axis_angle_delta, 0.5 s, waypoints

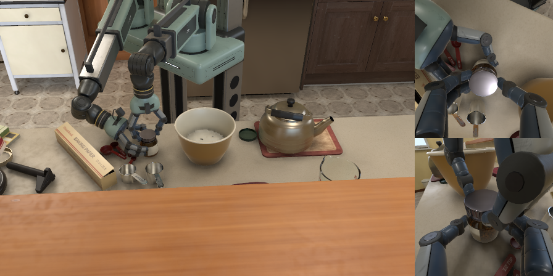R 466 353 35, -36 86 -37, 92 38 0, 49, tips 0 -33 145, 12 34 146, -12 34 146. L 463 357 78, 0 0 -100, -87 49 0, 42, tips 0 30 145, 12 -28 146, -12 -30 146. Camera 1155 1197 895, -60 -51 -61, -65 76 1

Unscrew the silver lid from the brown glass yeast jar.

right position: 0.0 -0.1 0.0; rotation: 0.37 -0.75 -0.55 0.2; gripper: 3.4; thumb: 0.0 3.0 -1.0; index: 0.0 -2.8 -0.8; middle: 0.0 -2.8 -0.8
left position: 0.1 0.1 0.1; rotation: 0.00 0.00 1.00 65.1; gripper: 2.7; thumb: 0.0 -3.2 -1.3; index: 0.0 2.4 -0.8; middle: 0.0 2.6 -0.8
